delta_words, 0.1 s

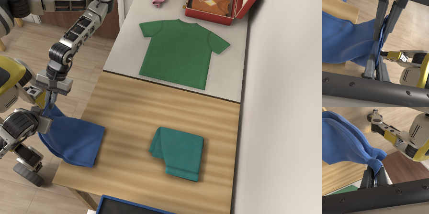R -361 860 430, -7 84 53, -94 -23 23, 8. L -348 862 488, -32 82 -48, -95 -23 23, 6. Base. Camera 1836, 7 86 50, 100 -8 0

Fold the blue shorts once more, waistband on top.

R left 2 tipleft 1 close 1 L left 1 away 1 tipleft 1 close 1 B500500500
